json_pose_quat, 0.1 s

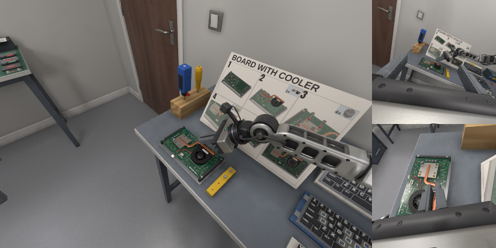R 468 -137 65, 47 61 -64, 79 -61 -1, 8. L 291 266 269, 61 -79 -7, -77 -62 18, 110. Base. Head -10 45. Camera 120 -14 505, 70 -12 -71, -17 -98 0
{"right": {"position": [0.468, -0.137, 0.065], "rotation": [0.189, -0.814, -0.398, -0.379], "gripper": 0.008}, "left": {"position": [0.291, 0.266, 0.269], "rotation": [0.354, 0.684, -0.259, 0.582], "gripper": 0.110}, "base": [0.000, 0.000, 0.000], "head": [-0.174, 0.786]}

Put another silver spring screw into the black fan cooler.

{"right": {"position": [0.484, -0.125, 0.060], "rotation": [0.186, -0.814, -0.398, -0.380], "gripper": 0.000}, "head": [-0.176, 0.786]}
